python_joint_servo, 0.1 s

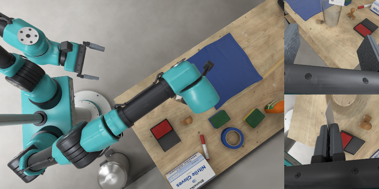R joints -29 53 40 -8 85 146, 746 32 1197, 9 24 -97, 89 -45 -2, 2. L joints -28 -12 128 79 -19 79, 431 151 1259, 92 -26 -28, -31 -94 -15, 94. Camera 558 -45 1856, 3 11 -99, 99 -12 1
right.servo_j([-0.506, 0.927, 0.694, -0.143, 1.491, 2.544])
right.gripper.move(0.002)
left.servo_j([-0.497, -0.214, 2.229, 1.379, -0.324, 1.379])
left.gripper.move(0.094)

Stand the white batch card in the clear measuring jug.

right.servo_j([-0.517, 1.020, 0.572, -0.252, 1.473, 2.537])
right.gripper.move(0.006)
left.servo_j([-0.497, -0.214, 2.227, 1.382, -0.324, 1.376])
